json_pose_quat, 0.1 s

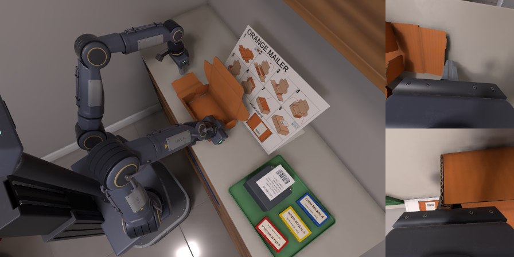R 522 -114 27, 67 -7 -74, 11 99 1, 9. L 552 245 34, -1 -10 -99, 10 99 -10, 0. Base. Camera 231 -349 865, 20 35 -91, 79 -60 -6
{"right": {"position": [0.522, -0.114, 0.027], "rotation": [0.359, 0.051, 0.932, -0.016], "gripper": 0.009}, "left": {"position": [0.552, 0.245, 0.034], "rotation": [0.002, -0.052, -0.997, 0.051], "gripper": 0.000}, "base": [0.000, 0.000, 0.000]}

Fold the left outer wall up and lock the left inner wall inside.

{"right": {"position": [0.523, -0.116, 0.024], "rotation": [0.365, 0.049, 0.929, -0.018], "gripper": 0.008}, "left": {"position": [0.552, 0.245, 0.033], "gripper": 0.002}, "base": [-0.005, -0.041, 0.014]}
